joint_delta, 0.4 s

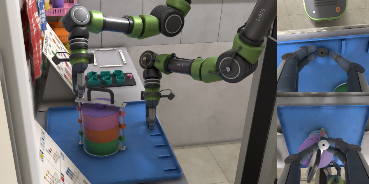R joints -17 32 72 37 -91 106, 635 7 215, 4 -2 -100, 7 -100 2, 16, tips 0 -17 145, 12 18 146, -12 15 146. L joints -52 11 71 -31 -108 -52, 370 -56 28, 0 0 -100, 18 98 0, 30, tips 0 24 145, 12 -23 147, -12 -24 146. Torso joints 755. Base. Camera 660 1103 761, -18 -87 -45, -98 19 2

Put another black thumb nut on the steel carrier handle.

R498499497496505498485t500511496i500487495m500493498 L500502488502509506501t500499500i500500500m500500500
